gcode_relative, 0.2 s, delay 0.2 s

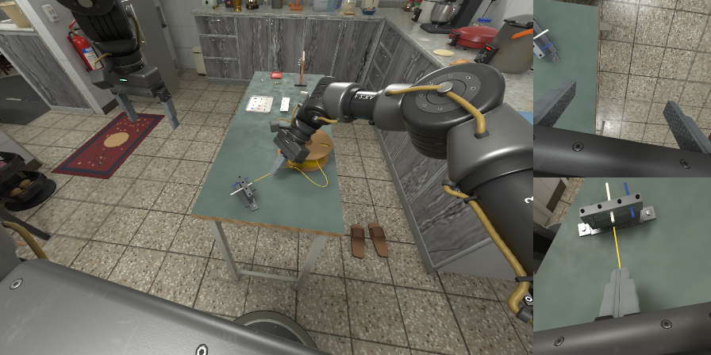R 553 104 64, -37 40 -84, 74 68 0, 0. L 482 411 246, 0 0 -100, 0 100 0, 110. Camera 126 20 525, 64 17 -75, 25 -97 0

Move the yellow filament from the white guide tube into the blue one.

T1 G91 G1 X9.0 Y10.5 Z0.0 A-0.7 B-0.7 C0.5 S0.0
